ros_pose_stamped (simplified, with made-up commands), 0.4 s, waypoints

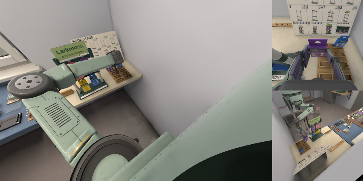R 867 -211 146, 77 1 -64, 2 -100 1, 51. Base. Camera 219 -42 592, 53 -35 -77, -56 -83 0
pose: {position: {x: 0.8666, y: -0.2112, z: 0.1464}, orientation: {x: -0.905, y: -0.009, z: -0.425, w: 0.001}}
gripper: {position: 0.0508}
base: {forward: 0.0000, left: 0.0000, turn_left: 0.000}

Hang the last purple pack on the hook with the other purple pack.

pose: {position: {x: 0.7735, y: -0.1180, z: 0.2133}, orientation: {x: -0.906, y: -0.025, z: -0.423, w: 0.012}}
gripper: {position: 0.0490}
base: {forward: 0.0001, left: 0.0000, turn_left: 0.000}
